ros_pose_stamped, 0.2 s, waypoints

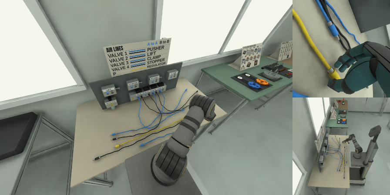R 310 -468 18, 9 -32 -94, 100 0 10, 23, tips 13 21 104, 20 57 105, 6 57 105. Base. Camera 13 126 759, 64 -27 -72, -40 -92 0
pose: {position: {x: 0.3101, y: -0.4684, z: 0.0180}, orientation: {x: 0.704, y: 0.691, z: -0.080, w: 0.147}}
gripper: {position: 0.0231}
thumb: {thumb_x: 0.0127, thumb_y: 0.0215, thumb_z: 0.1044}
index: {index_x: 0.0197, index_y: 0.0570, index_z: 0.1054}
middle: {middle_x: 0.0058, middle_y: 0.0574, middle_z: 0.1053}
base: {forward: 0.0000, left: 0.0000, turn_left: 0.000}

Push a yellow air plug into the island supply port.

pose: {position: {x: 0.3105, y: -0.4691, z: 0.0127}, orientation: {x: 0.704, y: 0.690, z: -0.080, w: 0.148}}
gripper: {position: 0.0234}
thumb: {thumb_x: 0.0134, thumb_y: 0.0217, thumb_z: 0.1044}
index: {index_x: 0.0197, index_y: 0.0569, index_z: 0.1055}
middle: {middle_x: 0.0058, middle_y: 0.0573, middle_z: 0.1053}
base: {forward: 0.0000, left: 0.0002, turn_left: 0.000}
